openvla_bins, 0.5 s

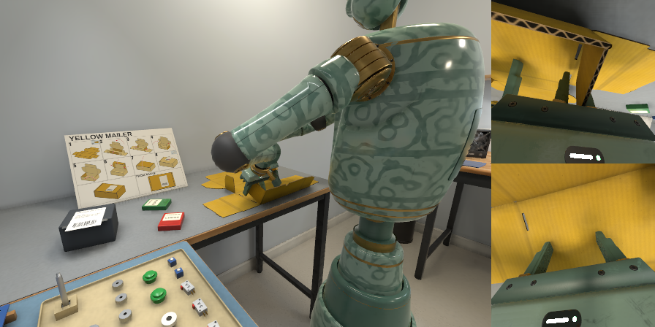R 113 100 1024, 23 97 -2, -77 17 -62, 80. L 9 112 909, -31 73 61, -78 17 -60, 14. Base. Camera 374, -1 -97 -25

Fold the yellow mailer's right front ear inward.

128 128 128 128 128 128 186 116 131 145 126 128 126 156 128 128 128
